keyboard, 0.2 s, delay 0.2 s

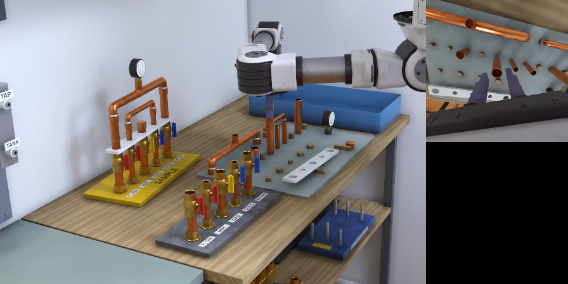R 139 619 1920, 0 100 0, 9 0 100, 34. Base. Camera 756, -1 34 94, 100 4 0

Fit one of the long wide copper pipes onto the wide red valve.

> f23
